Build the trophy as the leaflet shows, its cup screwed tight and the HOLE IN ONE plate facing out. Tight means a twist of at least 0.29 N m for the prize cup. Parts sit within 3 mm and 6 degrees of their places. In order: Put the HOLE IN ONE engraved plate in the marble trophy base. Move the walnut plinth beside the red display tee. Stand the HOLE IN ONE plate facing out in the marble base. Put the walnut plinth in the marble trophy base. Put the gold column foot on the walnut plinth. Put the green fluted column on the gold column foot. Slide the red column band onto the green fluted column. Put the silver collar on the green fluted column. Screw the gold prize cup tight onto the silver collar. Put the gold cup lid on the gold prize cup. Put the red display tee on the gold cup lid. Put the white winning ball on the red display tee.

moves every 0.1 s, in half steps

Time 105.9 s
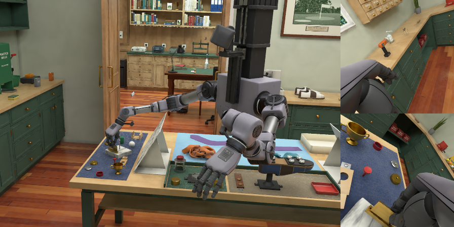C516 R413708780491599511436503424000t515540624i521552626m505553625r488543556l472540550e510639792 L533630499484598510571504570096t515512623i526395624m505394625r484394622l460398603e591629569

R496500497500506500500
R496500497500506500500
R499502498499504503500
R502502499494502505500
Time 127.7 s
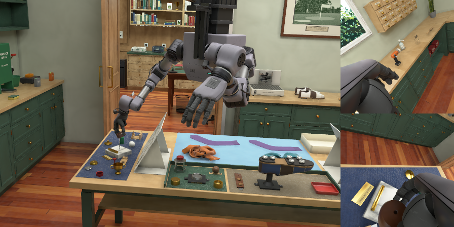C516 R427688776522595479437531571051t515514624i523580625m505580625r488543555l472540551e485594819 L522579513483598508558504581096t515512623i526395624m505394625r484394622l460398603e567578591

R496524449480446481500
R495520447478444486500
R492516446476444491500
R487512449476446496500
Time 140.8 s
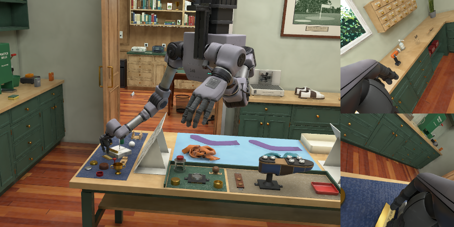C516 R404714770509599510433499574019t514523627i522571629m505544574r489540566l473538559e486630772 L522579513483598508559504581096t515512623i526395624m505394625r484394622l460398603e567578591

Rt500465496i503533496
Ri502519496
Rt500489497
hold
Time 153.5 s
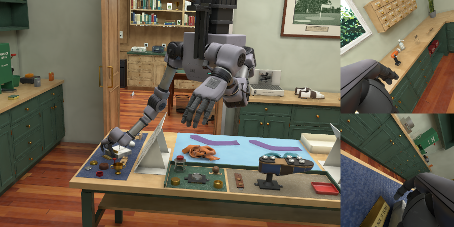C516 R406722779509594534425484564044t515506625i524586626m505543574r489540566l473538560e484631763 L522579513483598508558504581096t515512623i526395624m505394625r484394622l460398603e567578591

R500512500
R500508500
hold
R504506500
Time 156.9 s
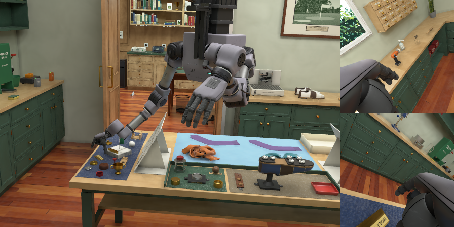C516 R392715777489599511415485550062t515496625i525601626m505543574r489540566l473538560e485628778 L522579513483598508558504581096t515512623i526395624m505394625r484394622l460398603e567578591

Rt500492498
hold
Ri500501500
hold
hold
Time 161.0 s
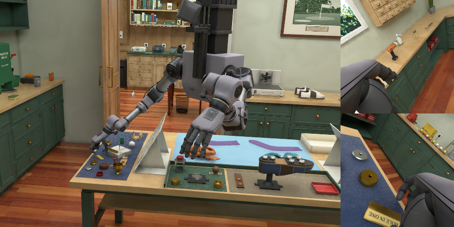C516 R392720773499600500410499456029t515517608i524576610m505544575r489540567l473538559e479629808 L522604513483598508559504581096t515512623i526395624m505394625r484394622l460398603e567603591

hold
hold
R500500500
R498502501
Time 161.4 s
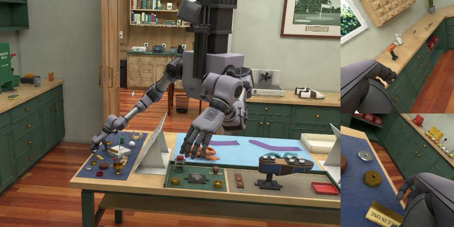C516 R392720773500600500412500452029t515517608i524576610m505544575r489540567l473538559e478629808 L522604513483598508559504581096t515512623i526395624m505394625r484394622l460398603e567603591

R498516501500506500500
R499532498500510500500
R501540497
R501536497
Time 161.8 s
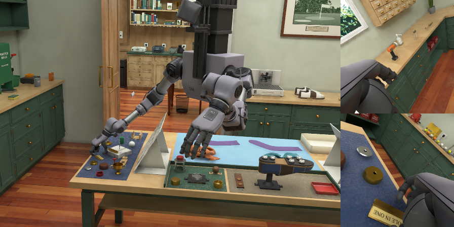C516 R392725772500600500410500456029t515517608i524576610m505544575r489540567l473538559e479634804 L522604512483598508558504581096t515512623i526395624m505394625r484394622l460398603e567603591

R500520500
R500508500
hold
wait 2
R500502500
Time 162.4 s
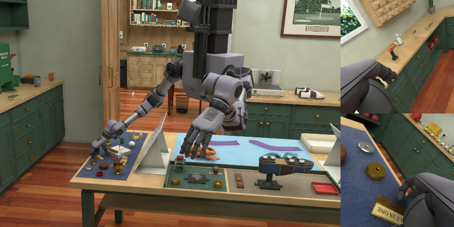C516 R392728772500600500410500456029t515517608i524576610m505544575r489540567l473538559e479636802 L522604513483598508559504581096t515512623i526395624m505394625r484394622l460398603e567603591

hold
R500502500
R500502500
R500504500
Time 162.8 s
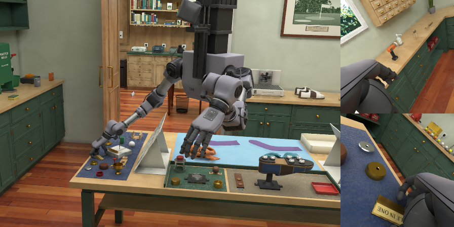C516 R392728772500600500410500456029t515517608i524576610m505544575r489540567l473538559e479637801 L522604513483598508559504581096t515512623i526395624m505394625r484394622l460398603e567603591

hold
hold
hold
Rt500505500i500497500
Rt500506500i499495500
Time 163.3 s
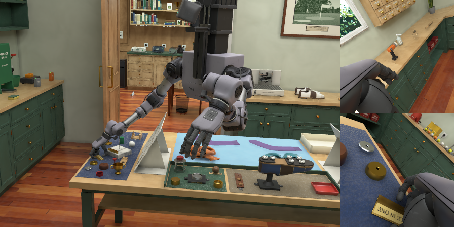C516 R391729772500600500410500456026t515519608i523575609m505544575r489540567l473538559e479637801 L522604513483598508559504581096t515512623i526395624m505394625r484394622l460398603e567603591

Rt500506500
Ri499495500
Rt500502500i499496500
Ri500496500
R500502500t500497500i500496500
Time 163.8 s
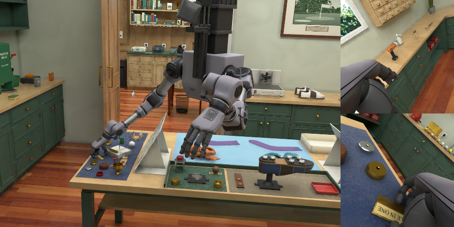C516 R391729772500600500410500456019t515523608i523569609m505544575r489540567l473538559e479637801 L522604513483598508559504581096t515512623i526395624m505394625r484394622l460398603e567603591

Rt500499500i500499500m500500499r500500499
Rt501503499i500497499m500500497r500500497l500500498
hold
Ri500496499m500500497r500500497l500500497
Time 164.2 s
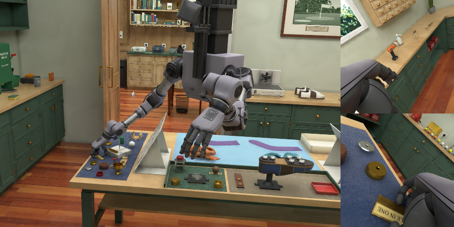C516 R391729772500600500410500456018t516523608i523568609m505544572r489540564l473538558e479637801 L522604513483598508559504581096t515512623i526395624m505394625r484394622l460398603e567603591

Rt500503500m500500497r500500497
Rm500500497r500500497l500500498
Rm500500497r500500497l500500498
Rm500500497r500500497l500500498
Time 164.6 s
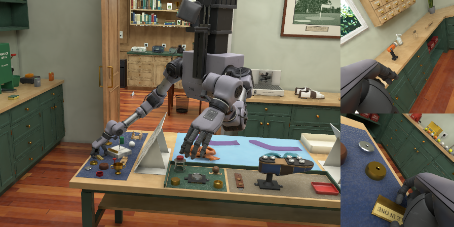C516 R391729772500600500410500456018t515523608i523568609m505544569r489540561l473538555e479637801 L522604513483598508559504581096t515512623i526395624m505394625r484394622l460398603e567603591

hold
Rt500503499m500500497r500501498l500501498
hold
hold
R500498500
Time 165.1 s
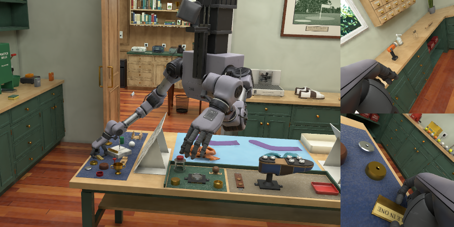C516 R391729772500600500410500456018t515523608i523568609m505544565r488541558l473539553e479637801 L522604513483598508559504581096t515512623i526395624m505394625r484394622l460398603e567603591

R500494500500502500500r500501499l500501499
R500488500
R500482500500500500500
R498480501
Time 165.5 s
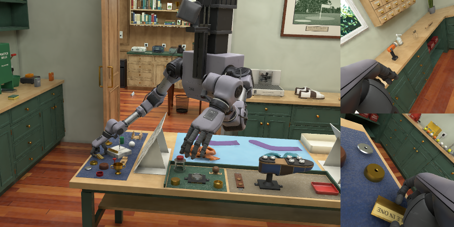C516 R392726772500600500410500456018t515523608i523568610m505544565r488542557l472539552e479635803 L522604513483598508559504581096t515512623i526395624m505394625r484394622l460398603e567603591

R500480500
R500480500
R499474498500498500500
R498470490500490500500
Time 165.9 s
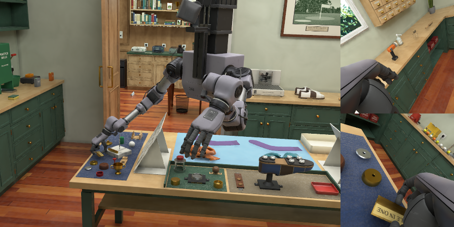C516 R392721772500600500411500455018t515523608i523568610m505544565r488542557l472539552e479632806 L522604513483598508559504581096t515512623i526395624m505394625r484394622l460398603e567603591

R495468480500476500500
R494474468499458498500
R493480457499444498500 L500500500
R492484451500436500500
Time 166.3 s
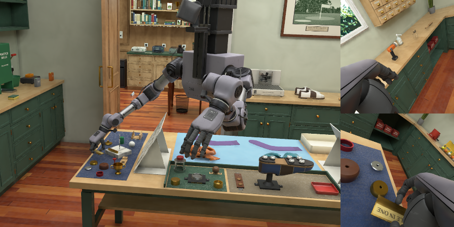C516 R390716765500600500429500429018t515523608i523568610m505544565r488542557l472539552e473626808 L522604513483598508559504581096t515512623i526395624m505394625r484394622l460398603e567603591

R491488449500432500500
R490494451499430498500
R490498451499432498500
R491506449499432498500
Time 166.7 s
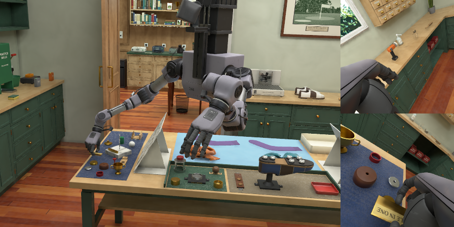C516 R388716755500600501471501404018t515523608i523568610m505544565r488542557l472539552e464629797 L522604513483598508558504581096t515512623i526395624m505394625r484394622l460398603e567603591

R491514449499438498500
R493526457499454498500
R498534472499474498500
R501526488499488498500
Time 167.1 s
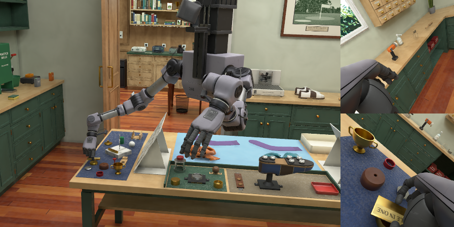C516 R388721748500600500500500400018t515523608i523568610m505544565r488542557l472539552e455635778 L522604512483598508558504581096t515512623i526395624m505394625r484394622l460398603e567603591

hold
hold
R500500500
hold
hold
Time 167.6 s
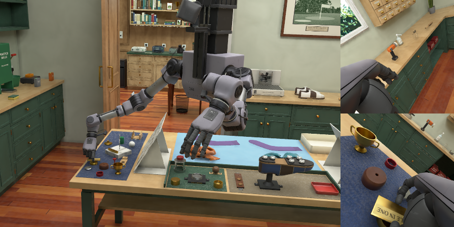C516 R387722748501600500501500400018t515523608i523568610m505544565r488542557l472539552e454635775 L522604513483598508559504581096t515512623i526395624m505394625r484394622l460398603e567603591

R498510501499502498500
R498518501496502497500
R500520500496500497500
R500514500
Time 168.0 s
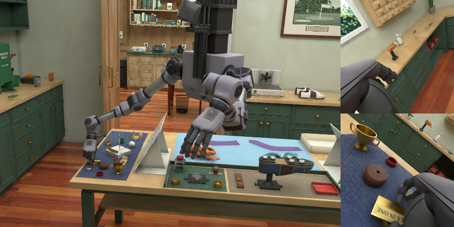C516 R387725748502600498500498400018t515523608i523568610m505544565r488542557l472539552e451634769 L522604513483598508558504581096t515512623i526395624m505394625r484394622l460398603e567603591

R500508500
R502506499500500500500
hold
hold
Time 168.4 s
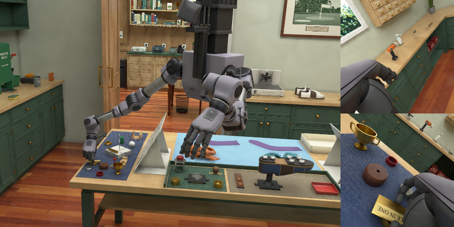C516 R387725748502600498500498400018t515523608i523568609m505544565r488542557l472539552e449633767 L522604513483598508559504581096t515512623i526395624m505394625r484394622l460398603e567603591

R502500499
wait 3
R500500500
hold
hold
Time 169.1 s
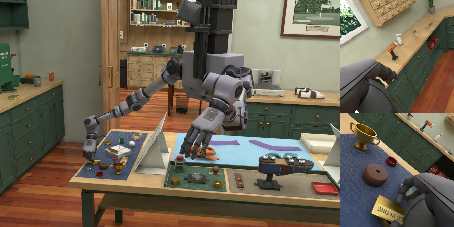C516 R387725748502600498500498400018t515523608i523568610m505544565r488542557l472539552e449633768 L522604513483598508558504581096t515512623i526395624m505394625r484394622l460398603e567603591

hold
hold
Rt501501500i500498499
Rt500499500i500501500
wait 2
Rt500497500i500504500m500500503r500499503l500499502
Rt500494500i501507500m500499506r500499505l500499504
Rt500493501i501508500m500499507r500498506l500498505
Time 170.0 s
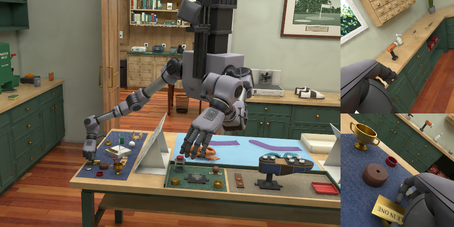C516 R387725748502600498500498400023t515520608i523572610m505544568r488541560l473539554e449633768 L522604513483598508559504581096t515512623i526395624m505394625r484394622l460398603e567603591

Rt500495500m500500506r500499505l500499505
Rt500498500r500499504
Rl500500502
Rm500500501l500500501
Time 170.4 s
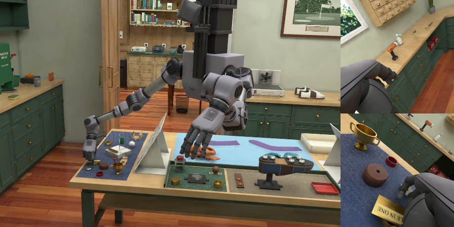C516 R387725748502600498500498400030t515515608i524578610m505544573r489540565l473538559e449633768 L522604513483598508559504581096t515512623i526395624m505394625r484394622l460398603e567603591

R502500499r500500501
R503486501
R508464503
R529454504
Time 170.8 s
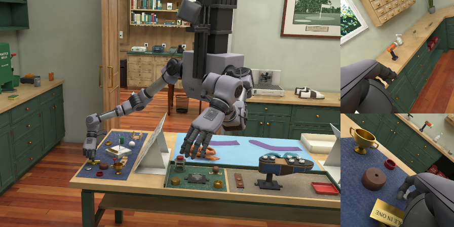C516 R388720748502600498500498400030t515515608i524578610m505543574r489540566l473538559e453634775 L522604513483598508559504581096t515512623i526395624m505394625r484394622l460398603e567603591

R556454502
R571470500
R565488498
R545496497497500499500
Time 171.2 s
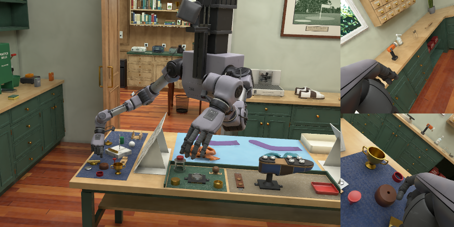C516 R401715748502600498500498400030t515515608i524578610m505543574r489540566l473538559e464631796 L522604513483598508559504581096t515512623i526395624m505394625r484394622l460398603e567603591

hold
R503500501
hold
hold
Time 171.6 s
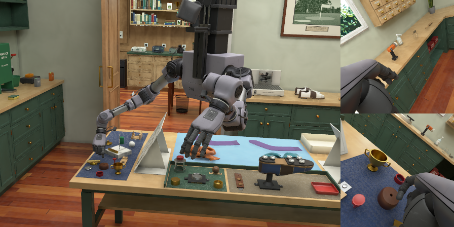C516 R403715748502600498500498400030t515515608i524578610m505543574r489540566l473538559e465630798 L522604513483598508558504581096t515512623i526395624m505394625r484394622l460398603e567603591

Rt500499501i500501502
Rt500495508i500507510
Rt500486515i501518515
Rt500477514i502523512
Rt500479507i501518504
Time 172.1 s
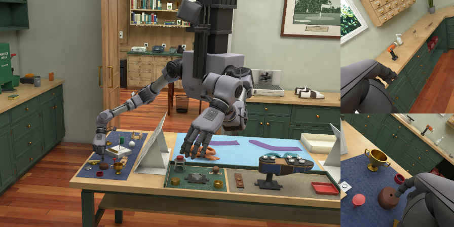C516 R403715748502600498500498400053t515502623i525597625m505543574r489540566l473538559e465630798 L522604513483598508559504581096t515512623i526395624m505394625r484394622l460398603e567603591

hold
Rt500494499
hold
hold
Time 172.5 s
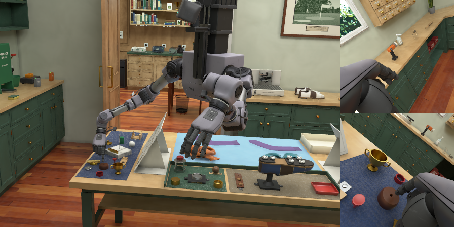C516 R403715748502600497500497400070t515487623i525600626m505543574r489540566l473538559e465630798 L522604513483598508559504581096t515512623i526395624m505394625r484394622l460398603e567603591

R494498501500510496500
R487498501500526487500
R480496505499544478500
R478496506498558472500
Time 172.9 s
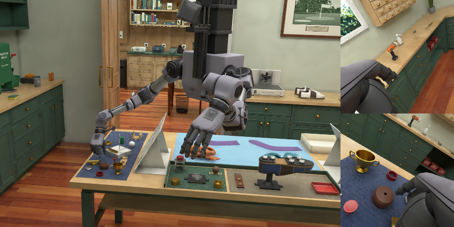C516 R400714748513599495477498403070t515487623i525600626m505543574r489540566l473538559e465630797 L522604513483598508559504581096t515512623i526395624m505394625r484394622l460398603e567603591

R478498510494568469500
R477498508490570469500
R478500510486572469500
R481500511482572471500
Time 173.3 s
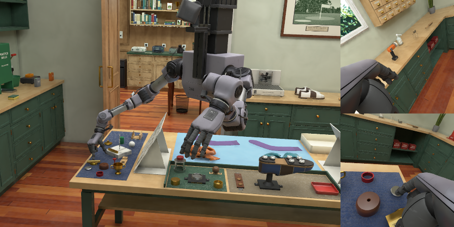C516 R396714749528593476432502427070t515487623i525600626m505543574r489540566l473538559e465629799 L522604513483598508559504581096t515512623i526395624m505394625r484394622l460398603e567603591

R484500512476572473500
R484500512474572477500
R484502512473572480500
R484504512471570485500
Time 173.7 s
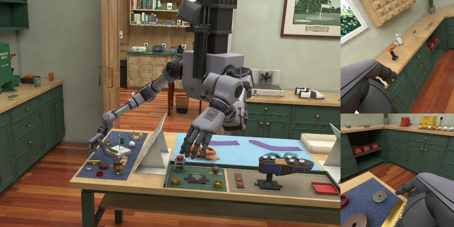C516 R392713751523581446405506469070t515487623i525600626m505543574r489540566l473538559e468627803 L522604513483598508559504581096t515512623i526395624m505394625r484394622l460398603e567603591

R483508510475556490500
R477514508482540495500
R480514505490522498500
hold
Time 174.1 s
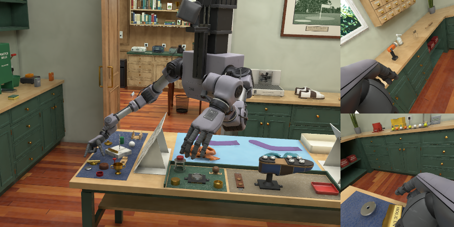C516 R388716752510573433401508493070t515487623i525600626m505543574r489540566l473538559e470630803 L522604512483598508558504581096t515512623i526395624m505394625r484394622l460398603e567603591

hold
R499502503t500502501i500503499
R498518501t500504501i500501500
R500534500t500508502i500497501m500500499r500500498l500500499
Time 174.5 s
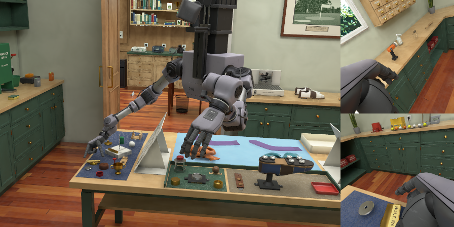C516 R388718752510573433401508493066t515491624i525600626m505543574r489540566l473538559e470631801 L522604513483598508559504581096t515512623i526395624m505394625r484394622l460398603e567603591

R502542499t500501501i500501500m500500501r500501500l500500501
R500538500r500500501
R500522500m500500501r500500501l500500501
R500508500
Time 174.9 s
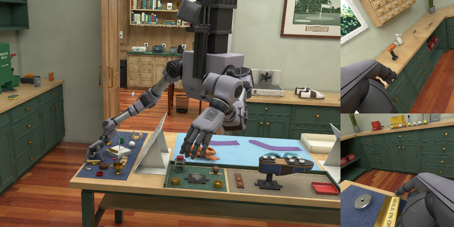C516 R388724752510573433401507493066t515491624i525600626m505543575r489540566l473538560e469636795 L522604512483598508558504581096t515512623i526395624m505394625r484394622l460398603e567603591

R501502502500500500500
hold
hold
Rt500502501
Rt500506501i500498500
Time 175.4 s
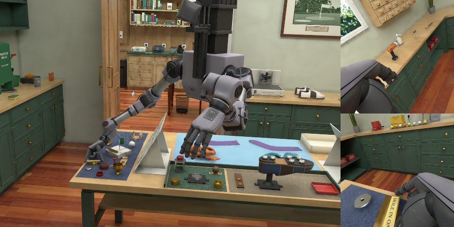C516 R388724752510573433401507493065t515492624i525600626m505543575r489540566l473538560e469636794 L522604513483598508559504581096t515512623i526395624m505394625r484394622l460398603e567603591

Ri500498499
Ri500499499
Rt500503499i500503498
Rt500503499i500504498
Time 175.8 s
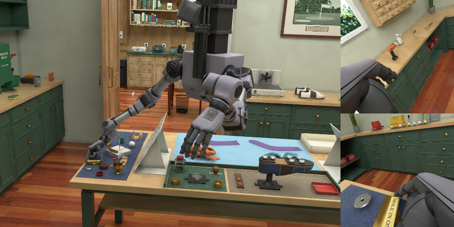C516 R388724752510573433401507493056t515498624i525594628m505543575r489540566l473538560e469636794 L522604513483598508559504581096t515512623i526395624m505394625r484394622l460398603e567603591

Rt500504500i501508498
hold
Rt500508501i501500500m500500499r500500499l500500499
Rt500514501i499489502m500500497r500500497l500500497
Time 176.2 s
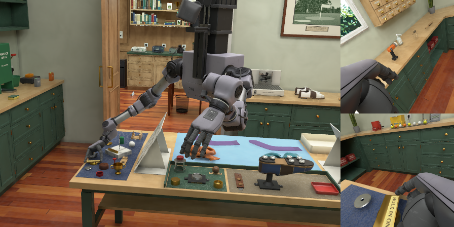C516 R388724752510573433401507493053t515503625i525599627m505543574r489540566l473538559e469636794 L522604513483598508559504581096t515512623i526395624m505394625r484394622l460398603e567603591

Rt501518500i499483503
Ri499486502m500500497r500500497
Rt501516499i499486501m500500497r500500497l500500498
Rm500500497l500500498
R500500500m500500497r500500497l500500498
